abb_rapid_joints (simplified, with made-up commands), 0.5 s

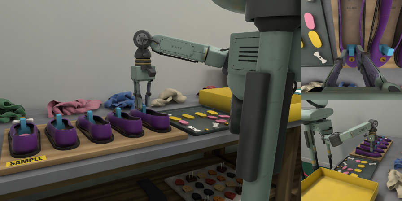R joints 46 103 -75 100 -74 102 -122, 709 52 922, 0 0 -100, 0 100 0, 25. Torso joints 571. Base. Camera -140 474 1131, 86 -46 -21, -47 -88 1
MoveAbsJ [45.6,103.4,-74.8,99.7,-73.9,102.4,-122.4], v10, fine, tool0;
g_MoveTo 25.0;
Set_torso [571.4];
Set_base [0.0,0.0,0.0];

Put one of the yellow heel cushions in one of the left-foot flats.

MoveAbsJ [51.3,105.7,-73.6,99.0,-71.5,103.3,-115.1], v100, fine, tool0;
g_MoveTo 71.4;
Set_base [0.0,0.1,0.0];
